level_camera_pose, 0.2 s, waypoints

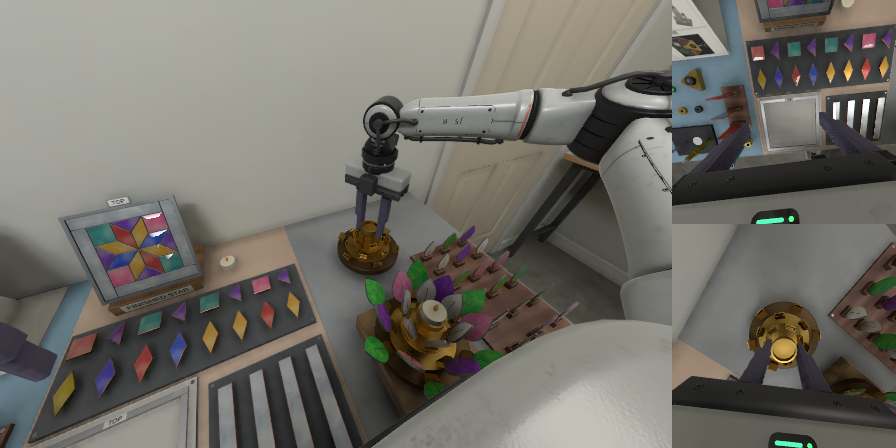R 85 379 417, 0 100 -1, 80 -1 -60, 44. L -366 257 46, 0 100 0, 90 0 45, 128. Base. Camera 477, 0 66 75, 100 0 0
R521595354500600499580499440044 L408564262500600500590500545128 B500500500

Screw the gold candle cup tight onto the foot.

R521592354500600500569500428034 L408564261500600500589500545128
